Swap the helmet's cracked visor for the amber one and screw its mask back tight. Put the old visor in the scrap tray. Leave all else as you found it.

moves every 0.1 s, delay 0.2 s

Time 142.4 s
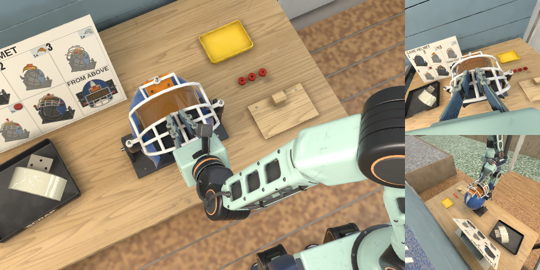C572 R486730334466555576591500541025e555616285

hold
R501491500
R502481502
R506471507499502499500
R513470515497505499503
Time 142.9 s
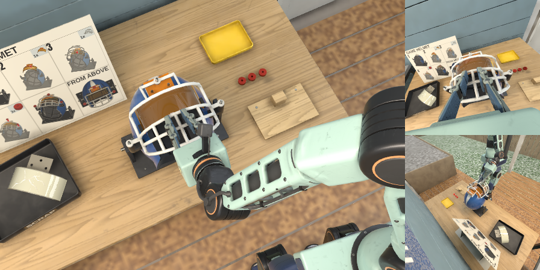C572 R486729334466556576591500541028e556615284

R523482527494509498500
R532498537492513497500
R534511541491516497500
R533520539490517498500
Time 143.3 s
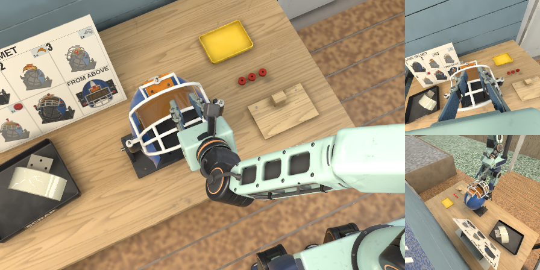C572 R492718340473560575594500534031e567609278

R532527537490518498500
R530530535490517499503
R528533533489517500500
R528535532489518500500
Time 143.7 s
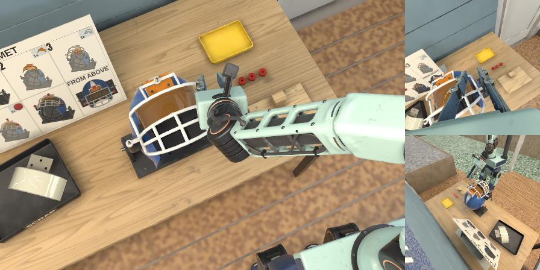C572 R507726357493571570600500510031e567612286

R527538531489519501500e497524541
R525539530489518502504
R525540529489518503500
R524542528489519504500
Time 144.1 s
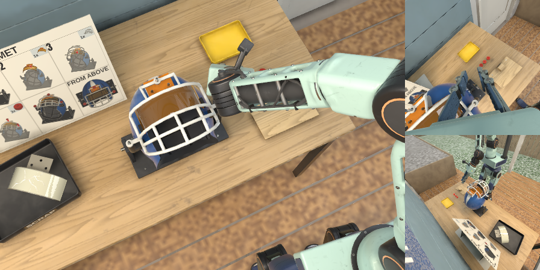C572 R521744372512583554598500479032e565623306

R523542528489520505500
R523542527489520506500
R522542526490520507500
R521543525490521508503
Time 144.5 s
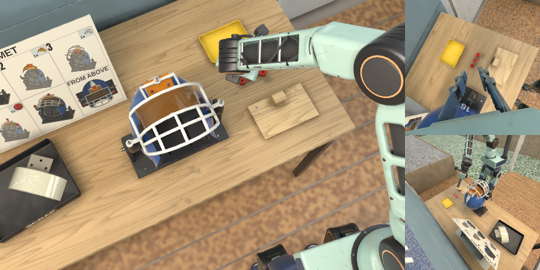C572 R530760383519591536589500455035e567635319

R522544525490522509500
R522544525491522511500
R520541523492522512500
R518538520493521511500
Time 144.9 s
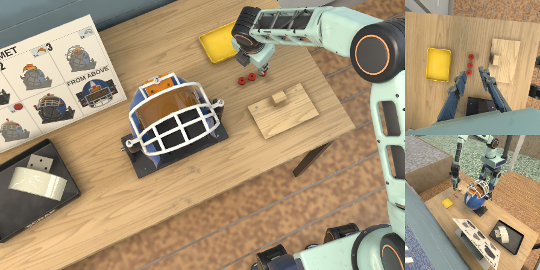C572 R540779394516598515570499429038e574654335

R514528515496515509500
R508518509498510506500
R504508505500505503500
hold
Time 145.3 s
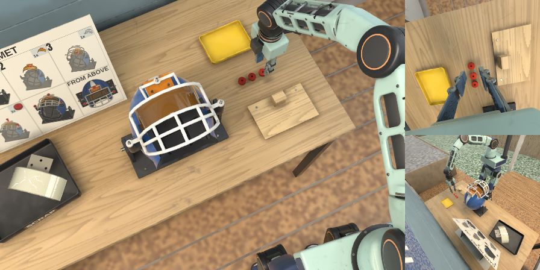C572 R548795402503600501546499411038e584673343

hold
R500499500500500500500
hold
hold
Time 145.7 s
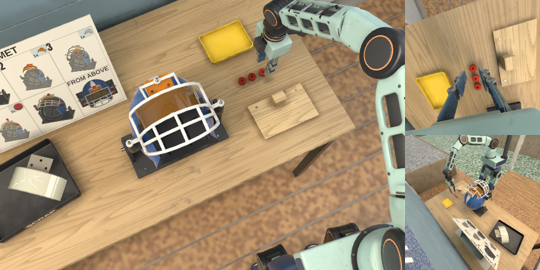C572 R549797403500600501542500409038e586675343

R500508499
R500516499500500500497
R500522499
R499522499500500500497
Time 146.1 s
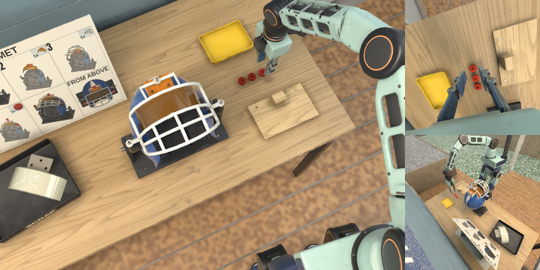C572 R549798403500600500542500409038e586676344

R499518499
R500512500
R501507500
hold
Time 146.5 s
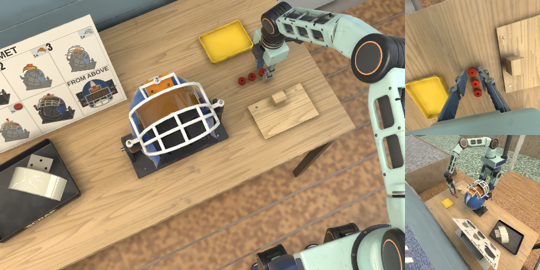C572 R549808403500600500542500409034e584683345

R500500500
R500500500500500500466
hold
hold
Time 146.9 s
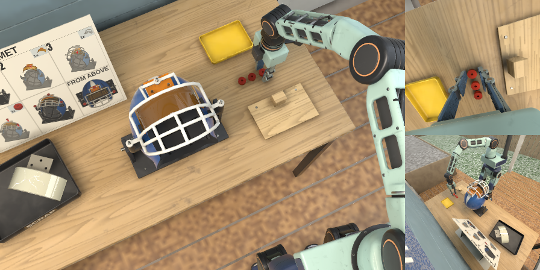C572 R549809403500600500542500409034e584684345

hold
hold
hold
hold
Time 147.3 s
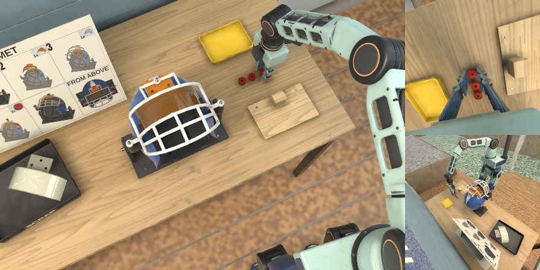C572 R549809403500600500542500409024e584684345

hold
R500490500
R499479500
R495467499500499500500
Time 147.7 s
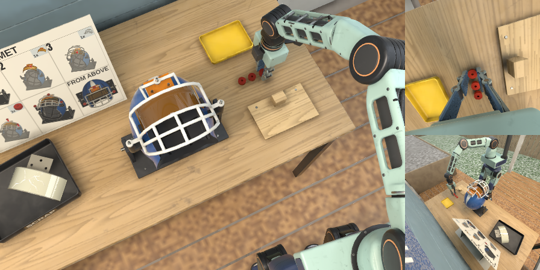C572 R549809403500600500542500409024e584684345

R489462496500498500500e502474496
R479458493500497500500
R470457490499495500500
R465458488499494500500
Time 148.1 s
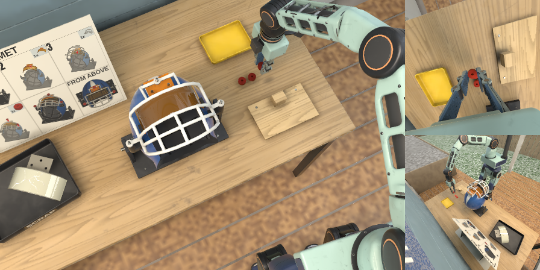C572 R545794402500600501544501410024e585674343

R465459488499493500500
R466459488499493500500
R466459488500493500500
R466459487500491500500
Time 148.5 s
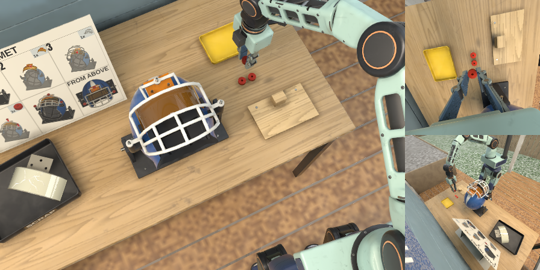C572 R531776397500600500552500415024e580663339

R466459486500490500500
R465459486499490500500
R465460486499489500500
R465461485500488500500
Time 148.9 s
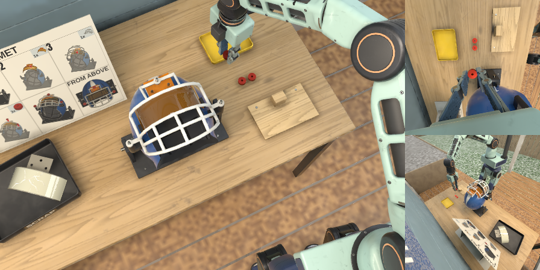C572 R516758392500600501563501422024e574654335

R466461484500487500500
R465461482500486500500
R465462482500485500500
R464465478500484499500
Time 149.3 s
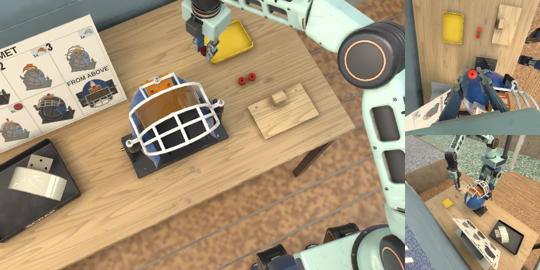C572 R500740385500600500577500436024e566650330

R463469475500483499500
R462478469500483500500
R464488467500484500500
R470501470500488500500e485504493
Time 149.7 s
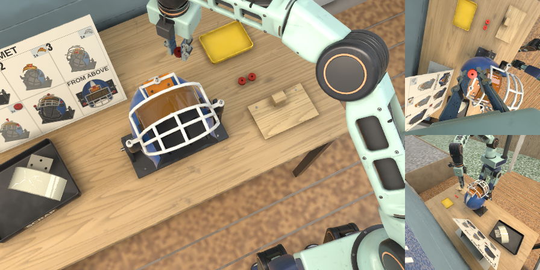C572 R484726375501600500590500456024e556648325

R478512477500493500500
R488518488
R496516497
R500510500
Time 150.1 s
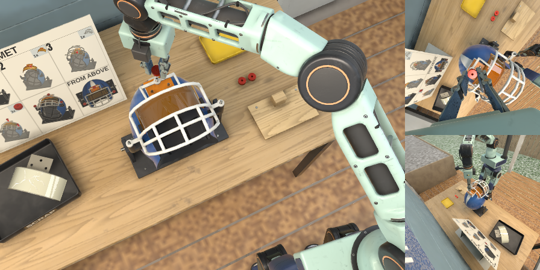C572 R473727364501600501596499471024e549650321

hold
hold
hold
R501502501499500501500
R501504501
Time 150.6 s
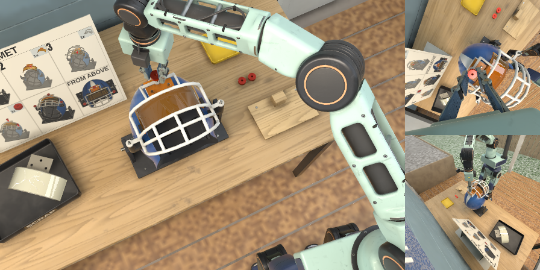C572 R472731363501600501596500471024e548651322

R500505500
R499504500
R500502500
hold
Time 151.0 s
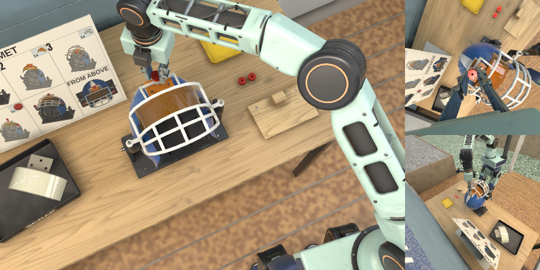C572 R472732364500600500596500471024e549651322

hold
hold
R500504500
R500507500500504500500
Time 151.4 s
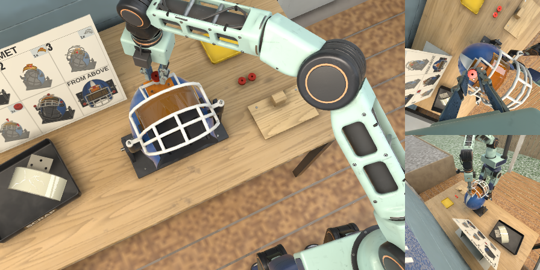C572 R472733364500600500596500471024e549651322

R500506500500523500500
R500502500500543500500
R500499500500552500500
R500500500499554500500
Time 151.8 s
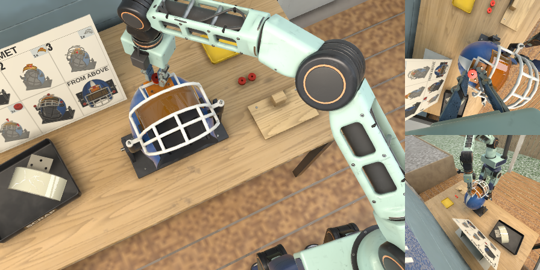C572 R472735364500600500586500449024e548651322

R500500500499554500500
R500500500499556499500
R500500500500555499500
R500500500500555500500e496497495
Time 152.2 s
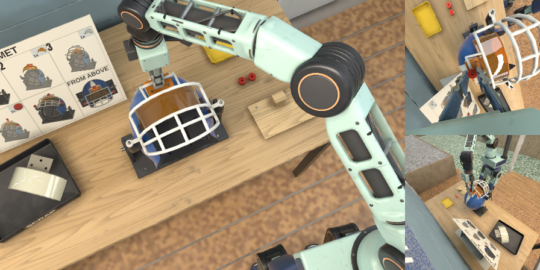C572 R472735364500600500522500402024e546649319

R500500500500555500500
R501500500499555500500
R500500500499556500500
R500500500500555500500
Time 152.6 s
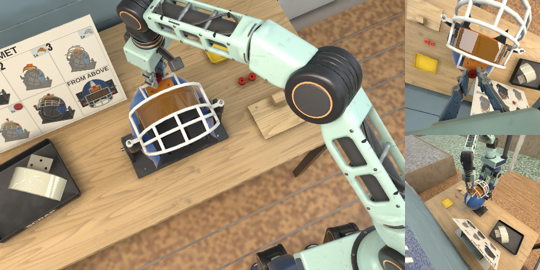C572 R472735364500600500443500418024e544648316

R500500500500555500500
R500500499500554500500
R500500500499555500500
R500500500499556500500
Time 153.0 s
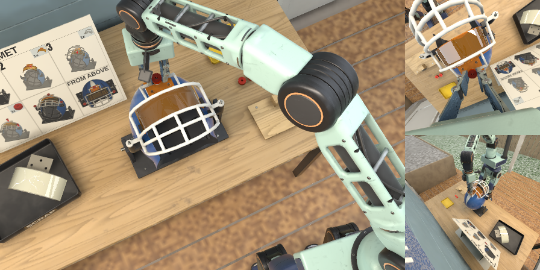C572 R472735364500600500401500487024e541646313

R500501500500555500500
R500500500500555500500
R500499500500554500500e495499495
R500499500500555500500
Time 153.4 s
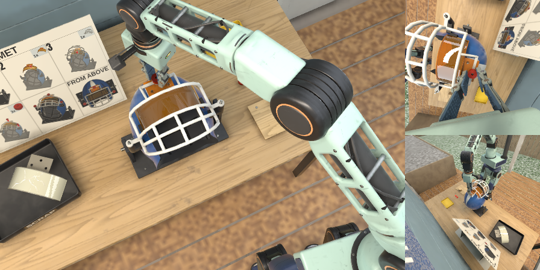C572 R472735364500600500424500565024e538645309

R500499500500555500500
R499499500499554500500
R499499500499555500500
R499499500499552500510
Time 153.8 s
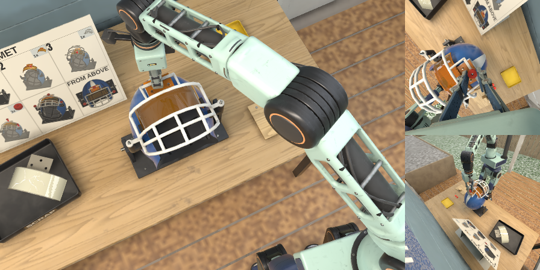C572 R473735364500600500496500600024e536645306

R500499500500532500508
R500499500500506500500
R501500500500476500500
R500501500500454500500
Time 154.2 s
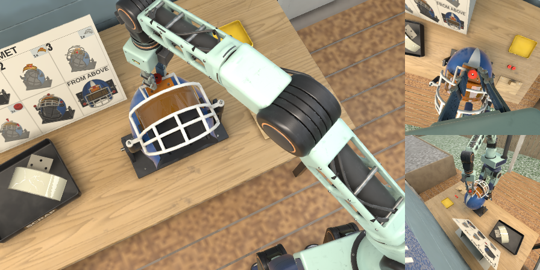C572 R472735364500600500552500586032e533645303

R500500500500445500500
R500500500500443500500
R500500500500443500500
R500500500500443500500
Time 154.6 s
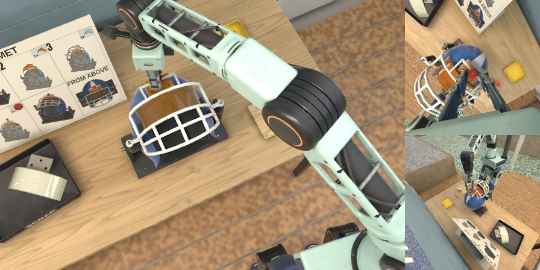C572 R472735363500600500488500599032e535645305

R500500500501443500500
R500501500501443500500
R500500500500443500500e509502511
R500500500500443500500
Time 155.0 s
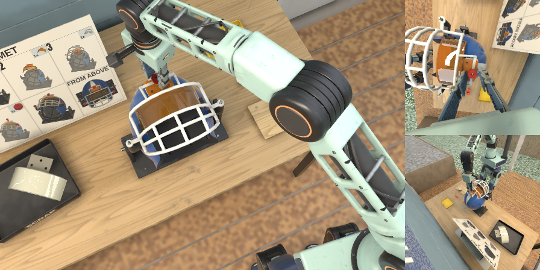C572 R472735364500600500417500556032e538645308

R500500500500443500500
R500500499500443500500
R500500500500443500500
R501500500500444500500
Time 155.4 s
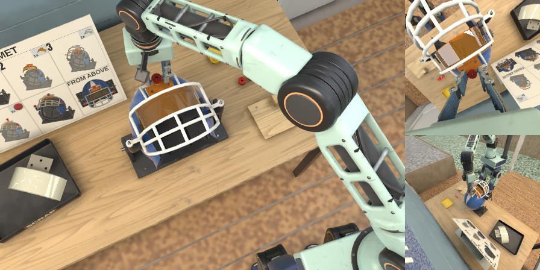C572 R472735363500600500404500473032e541646313

R500500500501443500500
R500500500501444500500
R499500500500443500500
R500500500500443500500
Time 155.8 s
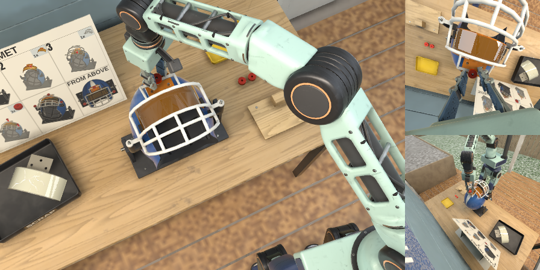C572 R472735364500600500457500410032e544647316

R500500500500443500500e508507510
R500500500500443500500
R500501501500443500500
R500500500501443500500
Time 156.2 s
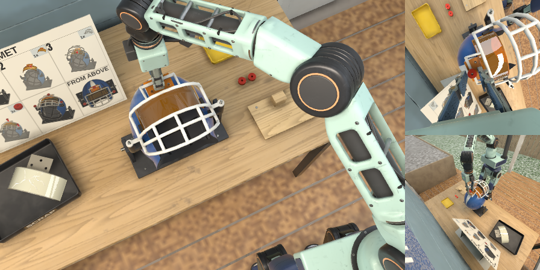C572 R472735363500600500540500408032e546649319

R500500499501444501500
R500500500500443501500
R500500500500444500500
R500500500501443500500
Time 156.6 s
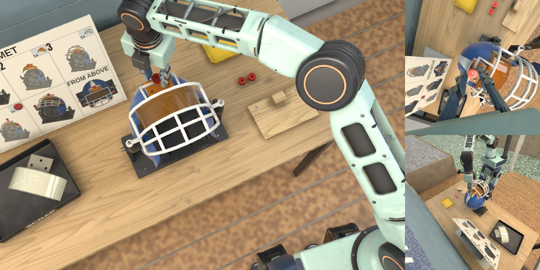C572 R473735363500600500595500470032e549651322

R500500500501443500500
R500500500500447500500e504509507
R500500500500467500500
hold
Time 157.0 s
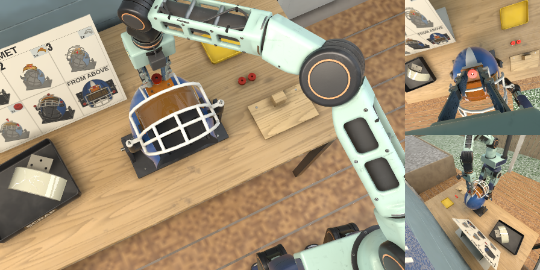C572 R472735364500600500585500552032e550654325

hold
hold
R499500500500500500500
hold
R500500500500501500468
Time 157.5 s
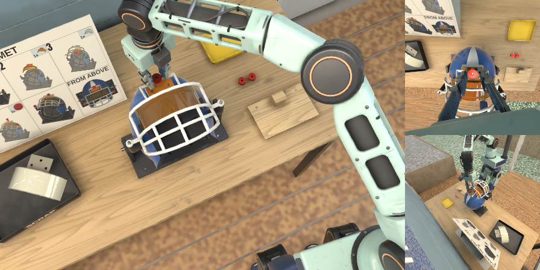C572 R472735364500600500574500567032e551656326

hold
R500500500500514500500
R500500500500536500500
R500500500499552500500
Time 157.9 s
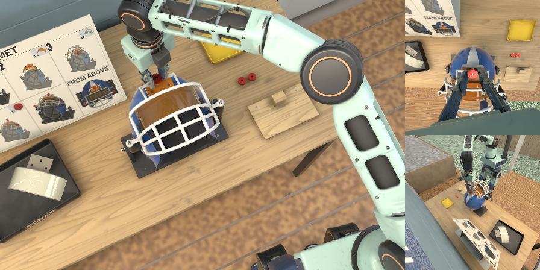C572 R472735364500600500574500567025e551656326

R500500500499557500500
R500500500500557500500
R500500500500557500500
R500500500499557500500e496496495
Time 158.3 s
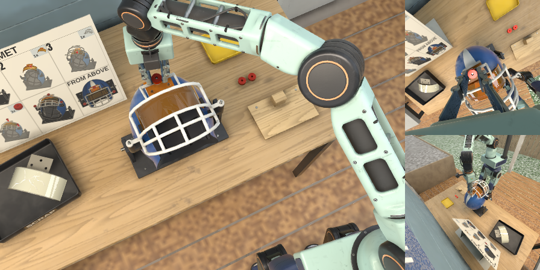C572 R472735364500600500600500505024e549653324

R500500500499556500500
R500500500499556500500
R499500500500556499500
R499500500499558499500
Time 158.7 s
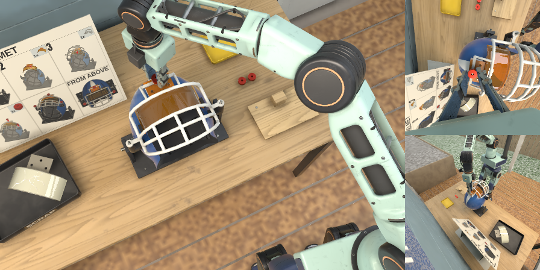C572 R472735364499600500569500428024e548650321

R500500500499558500500
R500500500499557500500e496497495
R500500500499556500500
R500500500499557500500
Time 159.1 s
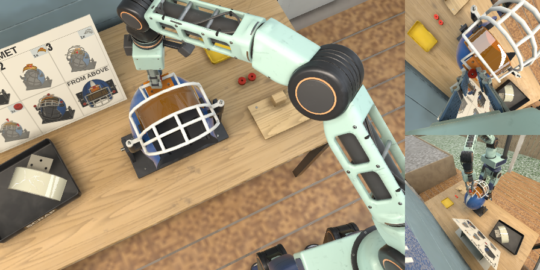C572 R473735364500600500491500400024e545648317

R500500500499557500500
R500500500499557500500
R500500500499557500500
R500500500499557500500
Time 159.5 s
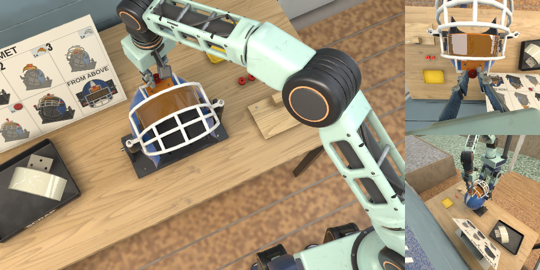C572 R472735364500600500419500441024e542647314

R500500500500556500500
R500500500500557500500
R500500500500556500500
R500500500500556500500e496498494
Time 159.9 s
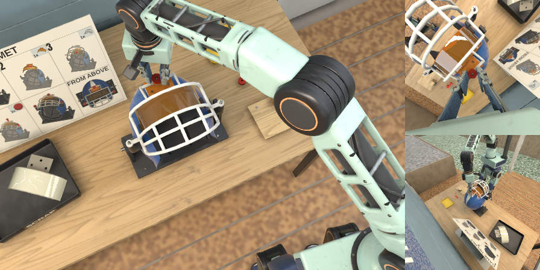C572 R472735364500600500403500523024e539646311

R500500500500557500500
R500500500500557500500
R500500500499557500500
R500500500499557500500
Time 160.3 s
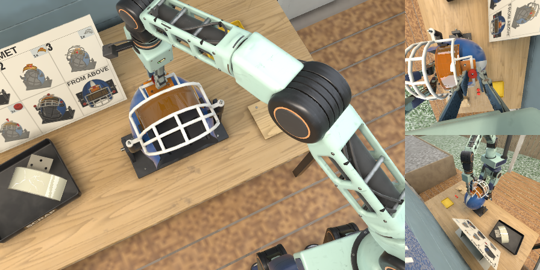C572 R472735364500600500453500588024e537645307

R500500500499557499500
R500500500499543499510
R500500500500519500507
R501500500500491500500
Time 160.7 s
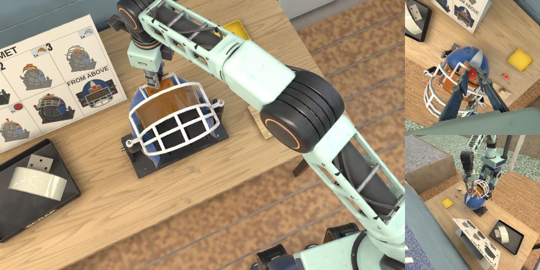C572 R472735364500600500537500593024e534645304

R500500500500464500500
R500500501500448500500
R500500500500443500500
R500500500501443500500
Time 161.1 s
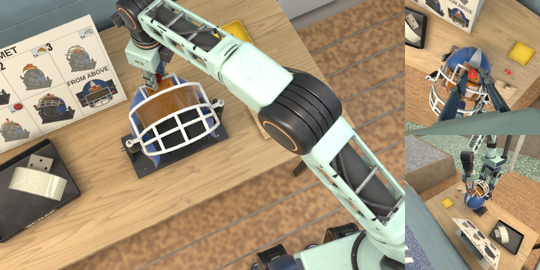C572 R472735364500600500530500595031e534645304

R500500499501443500500
R500500500500444500500e509501511
R500500500500443500500
R500500501500443500500
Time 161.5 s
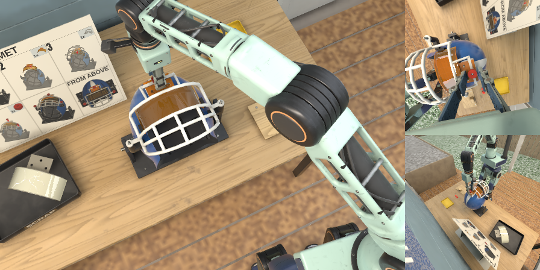C572 R472735363500600500447500585031e537645307

R500500499500443500500
R500500500500444500500
R501501500500444500500
R500500500500443500500
